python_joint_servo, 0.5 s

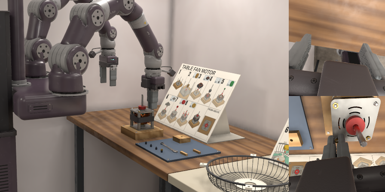R joints -21 32 27 82 0 40 -168, 473 -32 118, 1 0 -100, -15 99 0, 7. L joints 16 13 32 95 0 40 -16, 422 291 173, 0 0 -100, 0 -100 0, 94. Torso joints 722. Base. Camera -441 -1586 493, 48 86 -18, 87 -49 2
right.servo_j([-0.363, 0.551, 0.463, 1.423, -0.001, 0.696, -2.930])
right.gripper.move(0.007)
left.servo_j([0.275, 0.220, 0.560, 1.654, 0.005, 0.703, -0.278])
left.gripper.move(0.094)
torso.move(0.722)
base.move(0.000, 0.000, 0.000)

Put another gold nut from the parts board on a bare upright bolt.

right.servo_j([-0.364, 0.566, 0.467, 1.416, -0.001, 0.685, -2.929])
right.gripper.move(0.000)
left.servo_j([0.275, 0.223, 0.559, 1.651, 0.004, 0.705, -0.278])
